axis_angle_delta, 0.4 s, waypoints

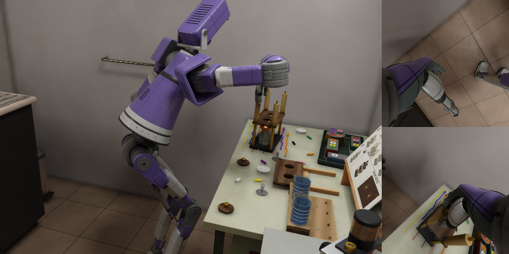R 422 -106 1014, 0 0 -100, 48 88 0, 33, tips 15 23 125, 23 70 125, 6 71 126, -10 40 66. L 17 365 485, -53 -61 -59, -30 -52 80, 96, tips 15 12 123, 21 -106 124, 4 -106 125, -13 -107 122. Base. Camera -553 -1482 1512, 38 85 -37, 92 -39 5

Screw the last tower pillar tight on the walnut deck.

right position: 0.0 -0.1 -0.1; rotation: 0.00 0.00 1.00 44.0; gripper: 3.3; thumb: 0.0 0.0 0.0; index: 0.0 0.0 0.1; middle: 0.0 -0.1 0.0; ring: 0.0 0.0 0.0
left position: 0.0 0.0 0.0
base: 0.0 0.0 0.0
